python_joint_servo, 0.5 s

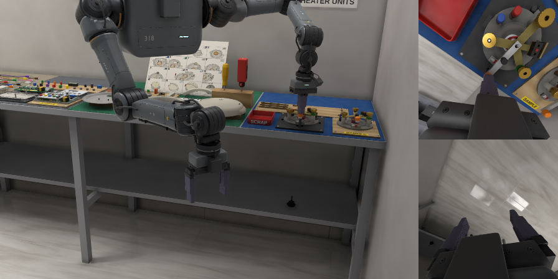R joints 30 -7 -11 69 0 -100 13, 587 -118 -3, 0 0 -100, 0 -100 0, 94. L joints 37 99 -60 123 -67 -6 -82, 276 489 80, -1 0 -100, 29 96 0, 0. Torso joints 538. Base. Camera 1499 -657 531, -81 48 -34, 50 86 2
right.servo_j([0.524, -0.116, -0.194, 1.205, -0.008, -1.741, 0.234])
right.gripper.move(0.094)
left.servo_j([0.640, 1.727, -1.050, 2.139, -1.167, -0.100, -1.437])
left.gripper.move(0.000)
torso.move(0.538)
base.move(0.000, 0.000, 0.000)

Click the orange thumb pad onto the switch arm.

right.servo_j([0.524, -0.116, -0.194, 1.208, -0.008, -1.743, 0.234])
left.servo_j([0.672, 1.781, -0.995, 2.179, -1.228, -0.035, -1.420])
left.gripper.move(0.040)
